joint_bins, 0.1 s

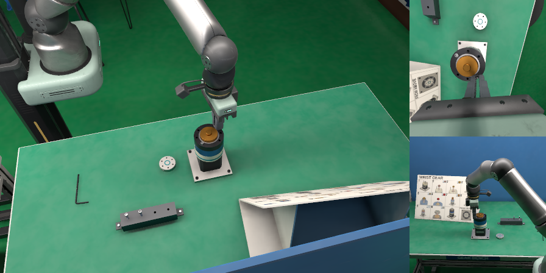R joints 25 42 -31 88 24 57 108, 444 -414 145, 0 0 -100, -15 99 0, 7. Torso joints 522. Camera 291 -962 827, 13 60 -79, 97 -23 -2

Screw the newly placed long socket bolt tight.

132 125 136 130 121 125 97 50 128
